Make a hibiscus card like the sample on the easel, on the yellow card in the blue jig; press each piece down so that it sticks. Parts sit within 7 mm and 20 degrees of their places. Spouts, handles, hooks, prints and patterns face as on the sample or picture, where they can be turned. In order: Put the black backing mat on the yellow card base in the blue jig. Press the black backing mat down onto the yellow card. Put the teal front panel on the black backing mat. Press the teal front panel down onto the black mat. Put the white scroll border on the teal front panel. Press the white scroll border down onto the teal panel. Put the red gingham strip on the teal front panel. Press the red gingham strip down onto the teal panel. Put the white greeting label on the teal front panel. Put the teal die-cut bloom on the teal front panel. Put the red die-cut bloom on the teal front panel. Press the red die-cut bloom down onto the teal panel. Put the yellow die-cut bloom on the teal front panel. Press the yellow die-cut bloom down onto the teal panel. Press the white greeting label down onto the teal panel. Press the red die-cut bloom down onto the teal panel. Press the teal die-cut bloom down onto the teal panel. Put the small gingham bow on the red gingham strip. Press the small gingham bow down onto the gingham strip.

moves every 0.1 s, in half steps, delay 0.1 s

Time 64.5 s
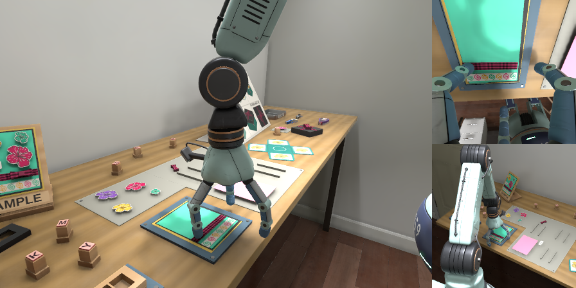C518 R508572359507600503589492546116t500434647i558533647m443533647e545433352

hold
hold
R501492502
R502480504
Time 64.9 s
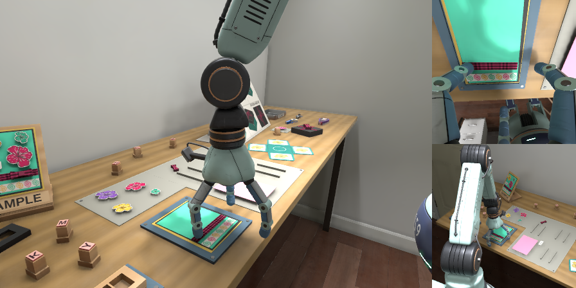C518 R508571359507600503589492546117t500434647i558533647m443533647e545432352

R508482514
R518494527
R521508532
R517516528
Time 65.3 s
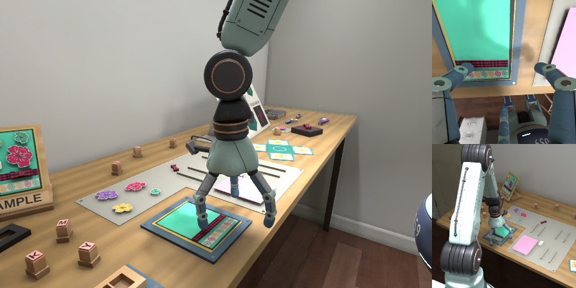C518 R511569364509600504589491546117t500433647i558533647m443533647e547431355

R511518515
R504514505
R501510502
Rt500501500
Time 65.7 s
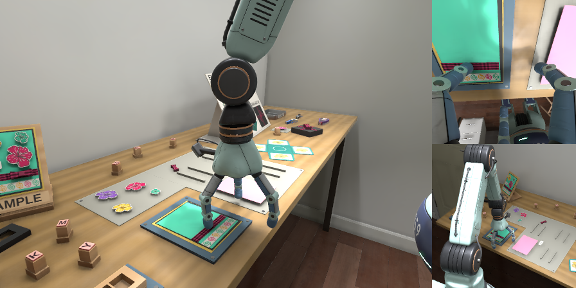C518 R513572366507600503589492546117t500433646i558533647m443533647e547432356

hold
hold
R500492500t500502501
R501478502
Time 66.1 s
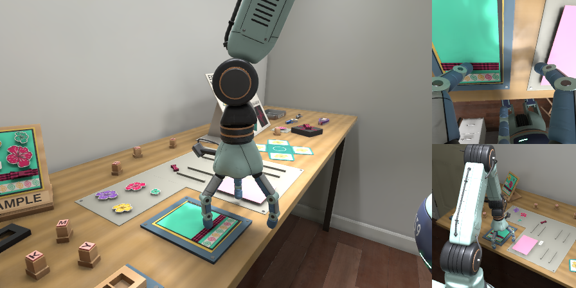C518 R513571366507600503589492546117t500433646i558533647m443533647e547431356

R508480514
R518494527
R520508531t500499500
R517516530
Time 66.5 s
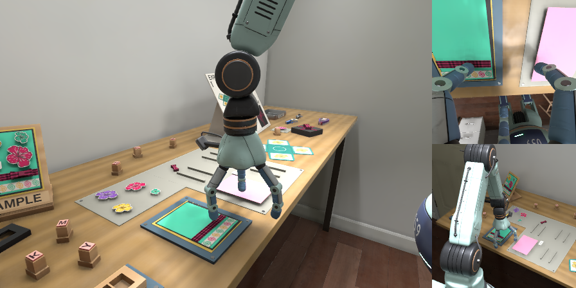C518 R516569371509600504589491546116t500434647i558533647m443533647e549430358

R510518518
R504516505
hold
hold
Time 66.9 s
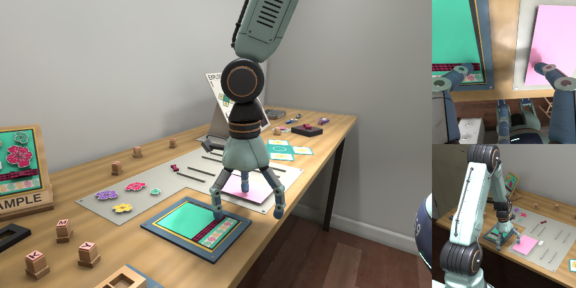C518 R517572373507600503589492546117t500433646i558533647m443533647e549431360

R500508500
hold
hold
R499492498t500501500
R499476498
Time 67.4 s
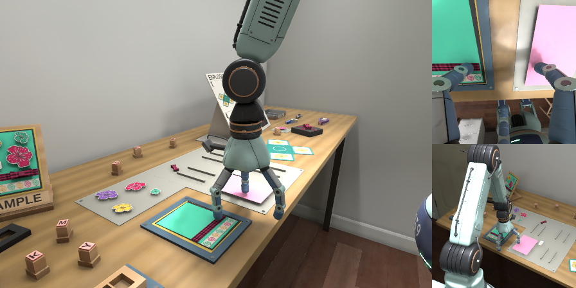C518 R517571373507600503589492546117t500433647i558533647m443533647e549430360

R500468500
R500466500
R500470500t500499500
R500474500
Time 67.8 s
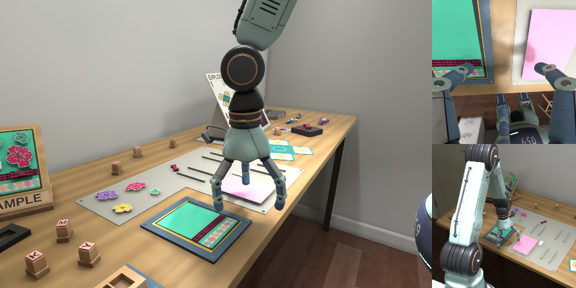C518 R517565373509600504589491546116t500434647i558533647m443533647e553426359

R500484500
hold
hold
hold
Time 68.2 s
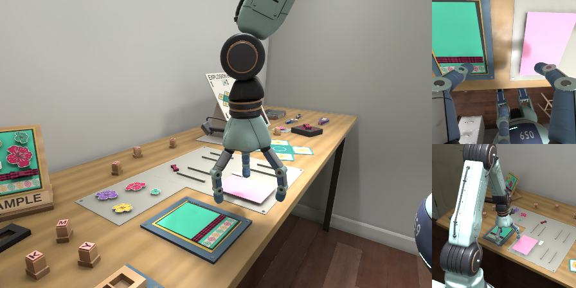C518 R517562373509600504588490546117t500433647i558533647m443533647e555425358

Rt500499500m499501500
Rt500495501i504502501m496503501
Rt500491501i509505501m491505501
Rt500488500i511507500m488507500
Rt500492500i509506499
Rt500493499m495503499
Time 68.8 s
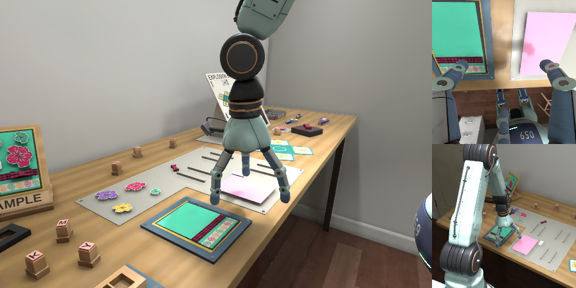C518 R517562373509600504589490546142t500421647i569540647m431540647e555425358

hold
hold
hold
R499502507500492500500t500513500i490494500m510494500
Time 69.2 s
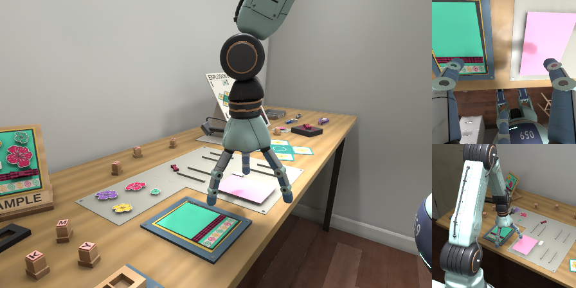C518 R517562373509600504589490546142t500418646i571541647m429541647e555425358

R500502515499486498500
R501504522499482498500t500512500i490494500m510494500
R500504526499478498500t500507499i491495499m509495499
R499506529500476496500t500505500i490494500m509495500
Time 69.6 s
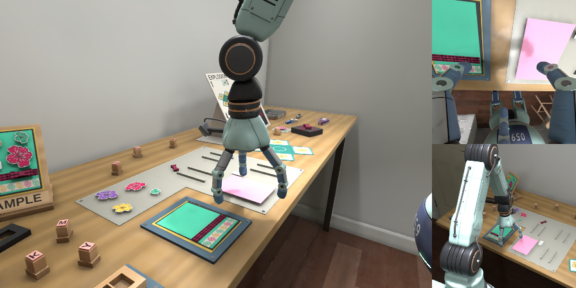C518 R517563377510599505581490557119t500432647i559534647m441534647e554426360

R499506529500474496500t500505500i490494500m510495500
R499506529498474496500t500506500i490494500m510494500
R502504530499474498500t500507500i490494500m510494500
R502506530501474497500t500508500i490494500m510494500
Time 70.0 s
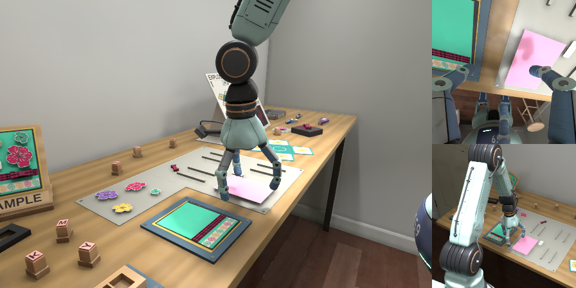C518 R517564384511599506568488572096t500440647i547527647m453527647e553428363

R500506530500474496500t500508500i490494497m510494498
R499506529498474496500t500508500i490494494m510494494
R499506529498474496500t500508500i490494490m510494490
R500504530501474497500t500508500i492495491m510494488
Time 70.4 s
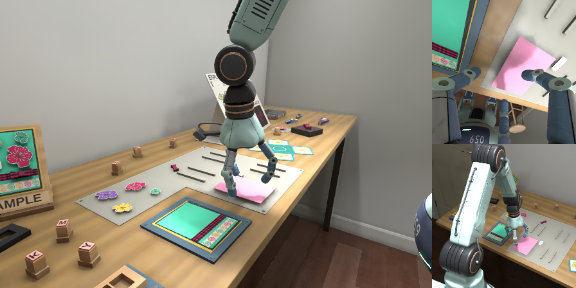C518 R517565391513599508550486585067t500451647i532519639m468519639e552430366

R500504530501474497500t500512494i496498494m504498494
R501506528498474496500t500512491i497498495m503498495
R502506530498474496500t500512489
R500506530500474496500t500508494i498499499m502499498
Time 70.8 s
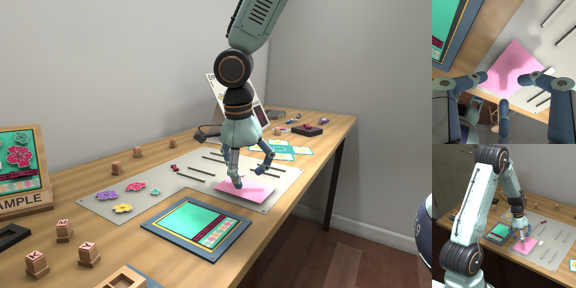C518 R518566397514599510535486593051t500464638i528516633m472516633e552432369

R499506529501474497500t500501502i498499499m503499499
R499506529499474498500t500499501i500500499m500500499
R500504530498474496500t500501496i501500500
R500504530500474496500t500501497i499499499m501499499
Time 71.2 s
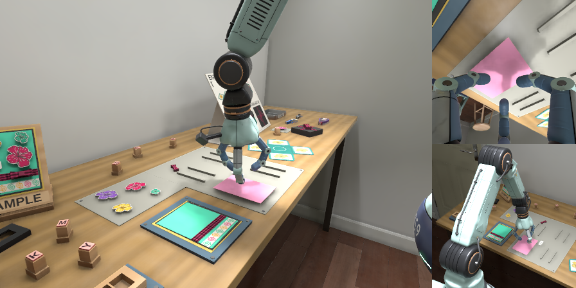C518 R518567403514598512515486598048t500466637i527516633m473516632e551434372

R501504528501474497500t500501498i501500500m499500501
R499502529499474498500t500501498
R500502530498474496500i501501500m499501501
R500502530500474496500
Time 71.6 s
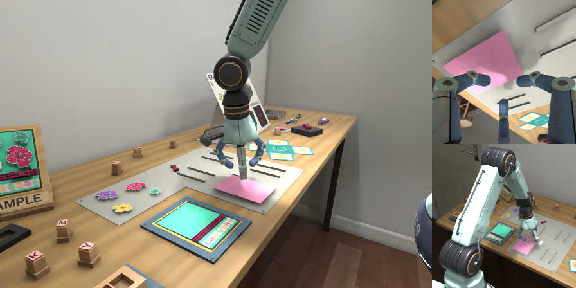C518 R518568410514598515495486599048t500468633i528516632m473516633e551435375

R502502530500474496500
R499504529501474497500
R499504529499474498500
R502504530498474496500
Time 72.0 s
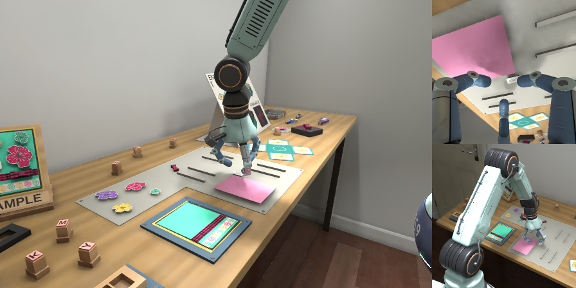C518 R518569416513598517475486596048t500468633i528516632m473516633e551437377

R502506530500474496500
R500508526501476497500
R500508524499478498500
R501508522499482498500
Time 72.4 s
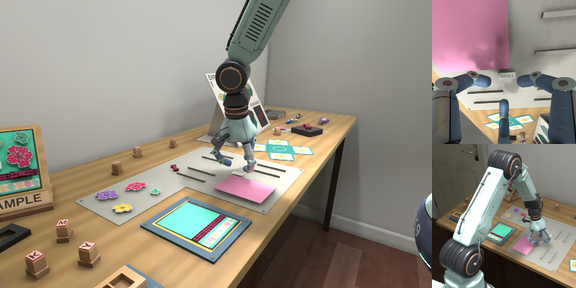C518 R518570422512597519458488590048t500468633i528516632m473516633e551439380

R499508518499486498500
R500506509
hold
hold
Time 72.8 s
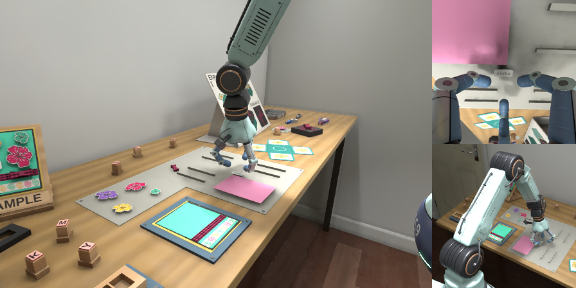C518 R518571425512597519452489587048t500468633i528516632m473516633e551440382

hold
R497498499498508501500
R497498497495518504500
R496500495492526506500
R498500495490530507500
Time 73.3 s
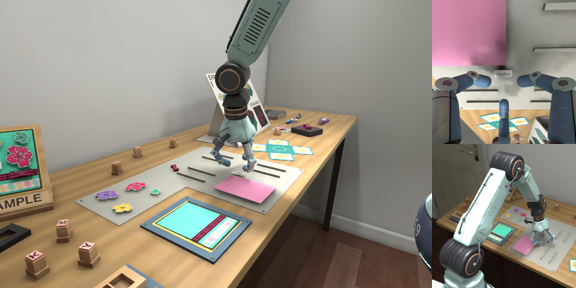C518 R518571424512598516460490591048t500468633i528516632m473516633e551440382

R496500495490532507500
R496500495490532507500
R497500493490532507500
R498498495490532507500
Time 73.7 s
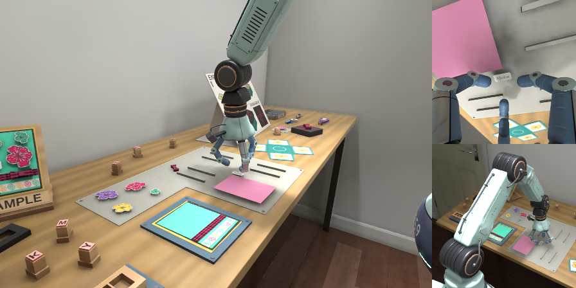C518 R517571423509599506483496599048t500468633i528516632m473516633e552441385

R496498495490532507500
R496500495488532507500
R498502495490532507500
R498500495490532507500
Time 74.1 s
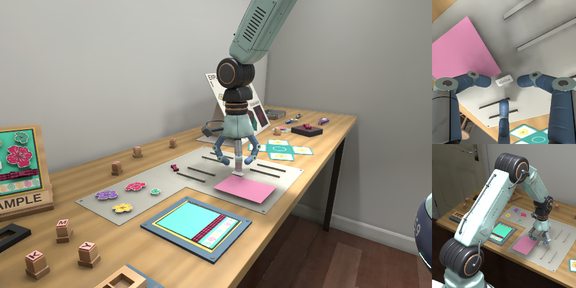C518 R516571421504600496508504600048t500468633i528516632m473516633e554441387

R497500493490530507500
R497500493490530507500
R498500495490532507500
R498500495490532507500
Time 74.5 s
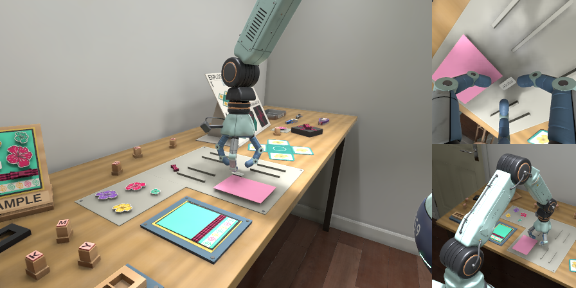C518 R515571420498599488530512595048t500468633i528516632m473516633e555441389

R498500495490532507500
R496500495490532507500
R496500495492526506500
R498500496493520505500
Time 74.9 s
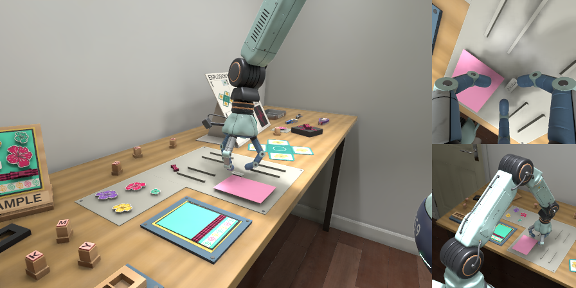C518 R514571418489598483551521583048t500468633i528516632m473516633e557441390

hold
R499500498498504501500
R500500500
hold
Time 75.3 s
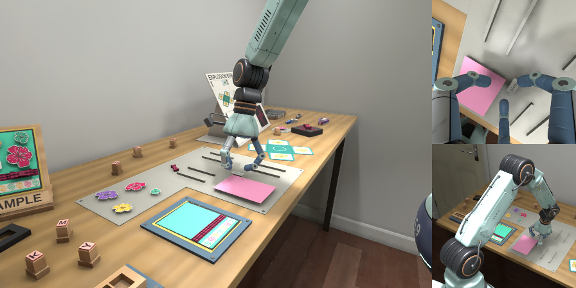C518 R514571418486597481557524579048t500468633i528516632m473516633e557441391

hold
hold
R500514500501498502500
R502526499
R502530499500498500500
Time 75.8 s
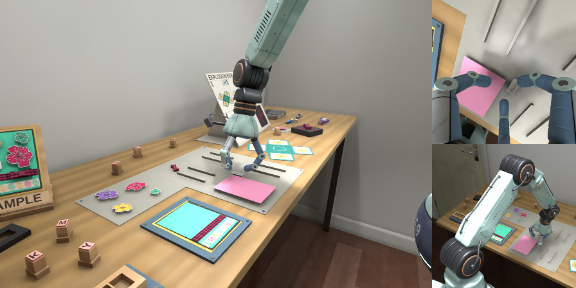C518 R514573418486597481556524580048t500468633i528516632m473516633e557442392

R500524500
R500514500
hold
Ri500500501
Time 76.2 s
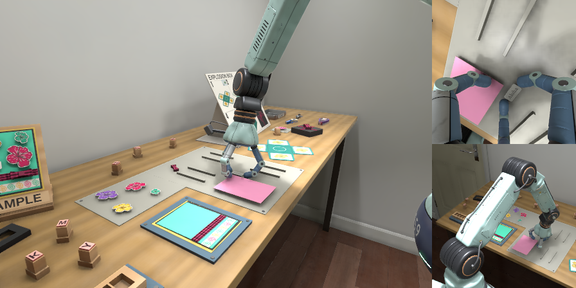C518 R514577418486597481555523580047t500468633i528515632m473515632e556444393

hold
Rt500504500i495498501m504498501
R500502500
R501500502
Ri499500500m501500500
Rt500502499i499500499m501500499
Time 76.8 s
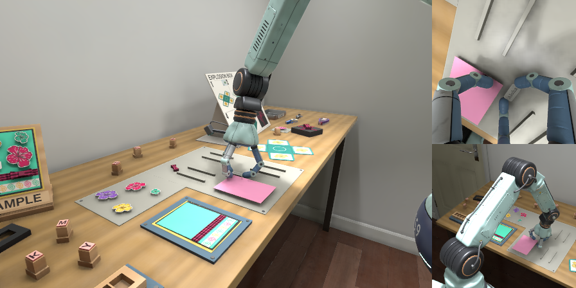C518 R514577418486597481555524580039t500472632i524513633m476513633e556444393

hold
Rt500502499i498499499m502499499
hold
Rm501500500
Ri499500500m501500500
Rt500501501
R500498500
R500490500
R502480499
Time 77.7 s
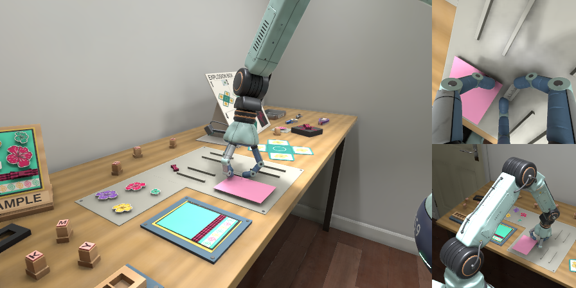C518 R514576418486597481555524580036t500475632i523513632m477513632e556444393

R502472499t500499500i499500500m501500500
R501468502
R499478503
Ri500499501m500500501
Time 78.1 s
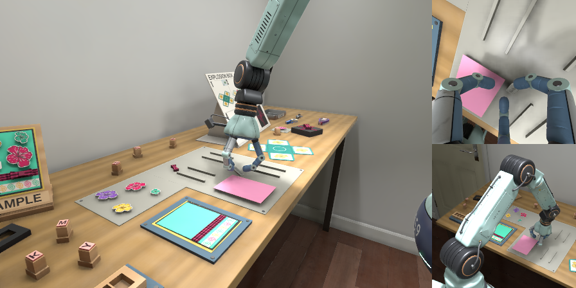C518 R515570418486597481555524580035t500474632i522513632m478513632e558440391

hold
hold
R499498498500498500500
R498498496503490501500
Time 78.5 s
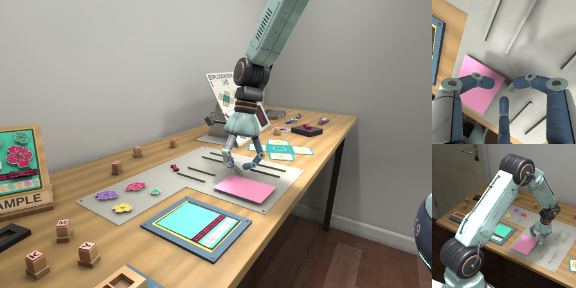C518 R514570418486597481555524580035t500474632i522512633m478513633e558440391

R495500493504482500500
R496500491504480500500
R495500489505480502500
R495500489505478502500
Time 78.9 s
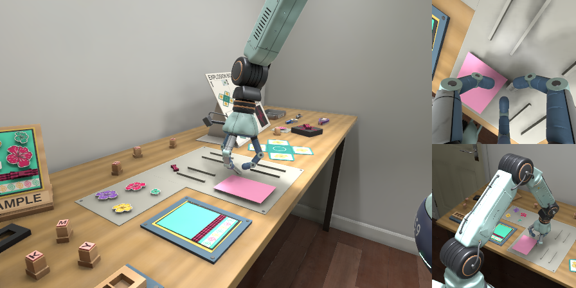C518 R514570417488598482545521587035t500474632i522512633m478513633e557439389

R495500489504478500500i501501499
R495500489505474502500
R494500485505466502500
R493500484507464501500
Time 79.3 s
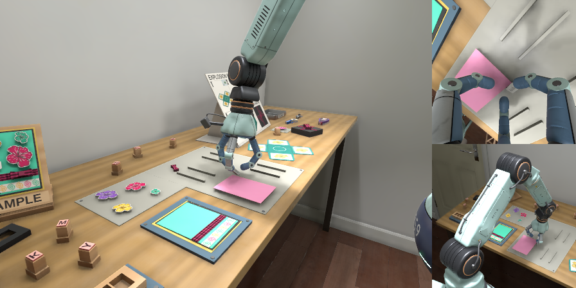C518 R513570414490598484527518595036t500474632i523513632m478513633e556439387

R491500484507464501500
R493500484507464501500
R493500484507462501500i499500500
R493500484505462502500
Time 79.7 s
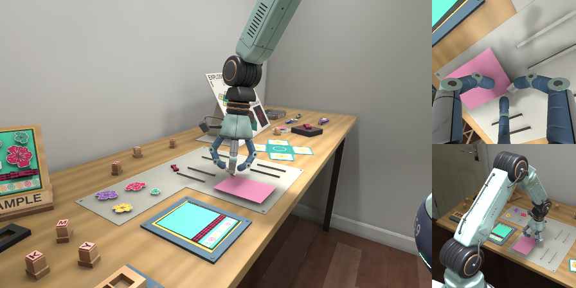C518 R511570411493599487499513599036t500474632i523513632m478513633e554438384

R491500484505464502500i499500501
R491500484505464502500
R493500484507462501500i500499501
R492500482507462501500
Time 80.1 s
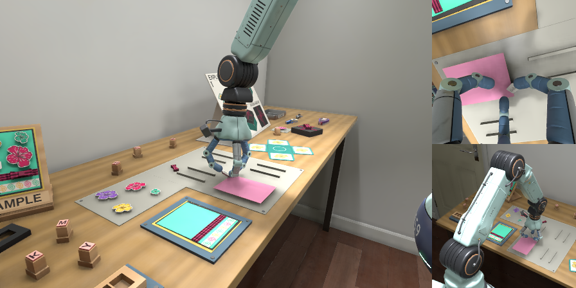C518 R509570407495599490471508595036t500474632i522513633m478513633e552438381

R493500484505464502500
R493500484504464500500
R493500484504462500500
R493500484504462500500i500500499
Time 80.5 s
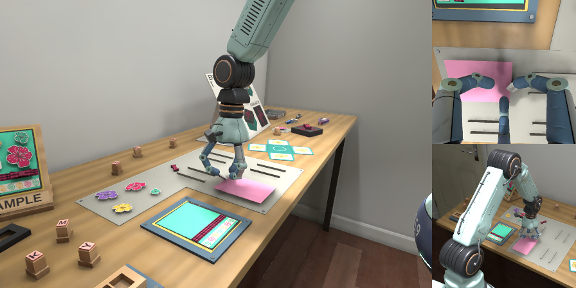C518 R508570404497600493446504584036t500474632i522512633m478513633e551437378

R493500484505464502500
R493500484505464502500
R493500484504462500500
R493500484506462499500
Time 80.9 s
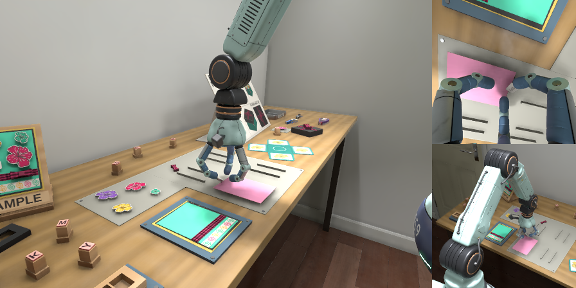C518 R506570400497600496424500565035t500474632i522512632m478513633e550437375

R493500484504464500500i500501500
R492500482504464500500
R493500484504462500500
R491500484504462500500
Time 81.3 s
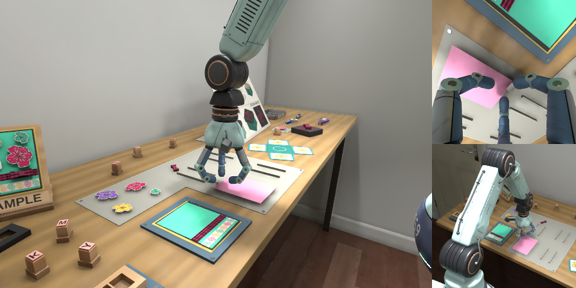C518 R504570396498600500408498538036t500474632i522513632m478513633e549436372

R491500484504462500500
R493500484504464500500
R493500484504464500500
R493500484504462500500
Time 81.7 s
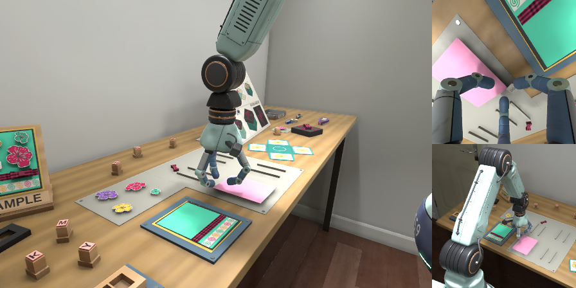C518 R503570393498600503401497515036t500474632i522513632m478513633e548436370

R493500484504462498500i500500501
R493500484504462498500
R493500484504464500500
R493500484504464500500
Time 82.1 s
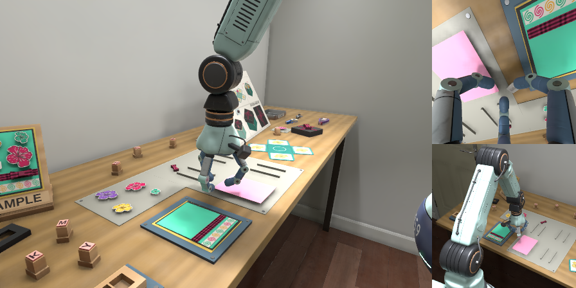C518 R501570389497600506402498483036t500474632i522513633m478513633e547435367

R493500484504462498500i500499500
R493500484504462498500
R493500484504464500500i500499499
R493500484504464500500
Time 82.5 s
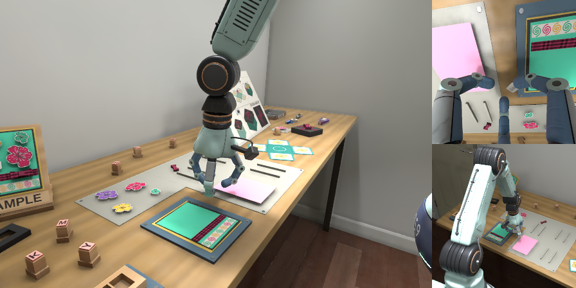C518 R499570386496600508409500459036t500474632i522513633m478513633e546435364

R493500484505462498500
R493500484505462498500
R493500484504464498500
R493500484504464498500i500501500
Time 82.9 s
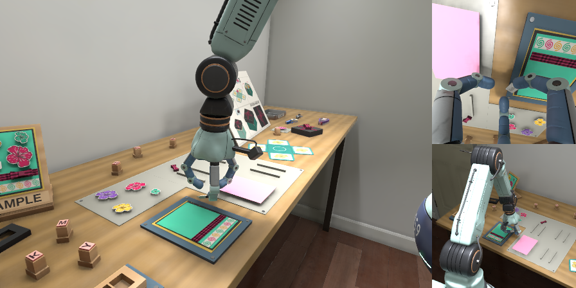C518 R497570382495599510424503435035t500474632i522512632m478513633e546435362

R493500484504464500500
R493500484504464500500
R493500484504464498500
R494500485504464498500
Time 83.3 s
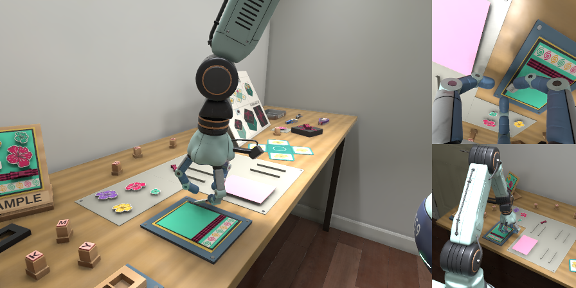C518 R496570379492599512445506417036t500474632i522513632m478513633e545434359

R493500484505462498500
R493500484505464498500
R493500484504464498500
R493500484504464498500
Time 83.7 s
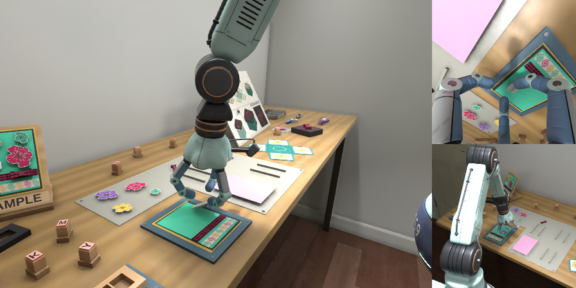C518 R494570375491599513470510405036t500474632i522513632m478513633e545434357

R493500484506464499500
R493500484506464499500i501500501
R493500484504464498500
R494500485504464498500
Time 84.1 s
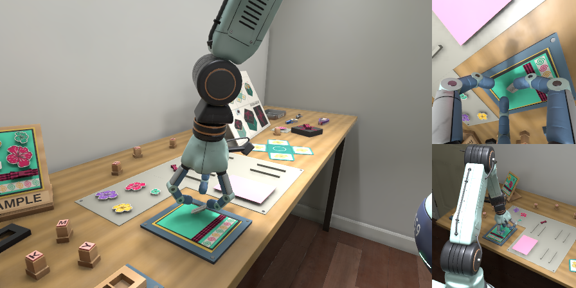C518 R492570371488598514500514401036t500474632i523513633m478513633e544434355

R494500485505464498500
R493500484505464498500
R493500484504466500500
R496500491503480501500i500500499
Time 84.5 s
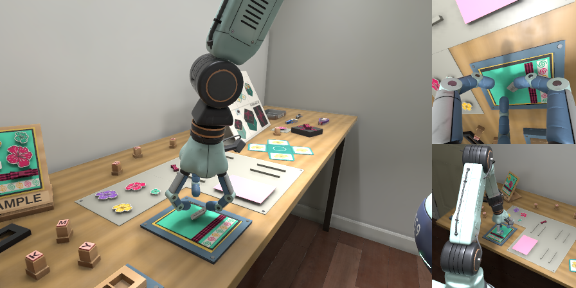C518 R491570368486598514524518404036t500474632i523513633m478513633e544434353

hold
hold
R497500493502484499500i499500500
R494500487505470498500
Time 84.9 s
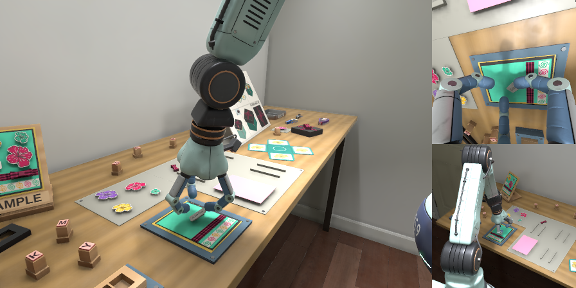C518 R490570367484598514531519407036t500474632i523513632m478513633e544434353

R493500484505464498500
R493502484505464498500
R494502485506466499500
R494500485506466499500
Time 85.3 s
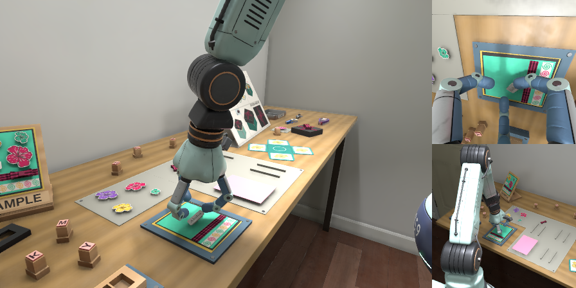C518 R489570364482597514555522419035t500474632i522513633m478513633e543434351

R495500483505466498500
R495502485505468498500
R495504489504476498500i500499500
R497506493502484499500
